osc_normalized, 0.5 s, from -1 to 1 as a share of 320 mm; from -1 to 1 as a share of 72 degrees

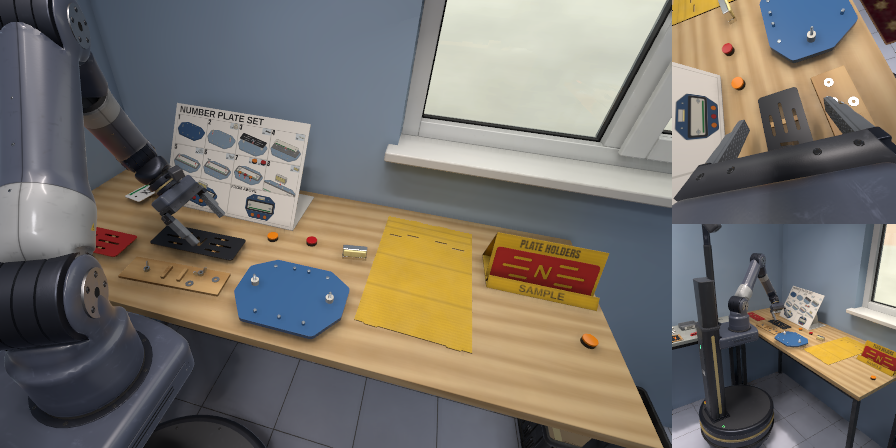R 455 47 886, 0 -65 -76, -100 1 0, 110. Base. Camera -136 -410 1426, 78 17 -60, 25 -97 5

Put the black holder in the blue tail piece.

[0.041, 0.163, -0.050, -0.011, -0.002, 0.009, -1.00, 0.000, 0.000, 0.000]
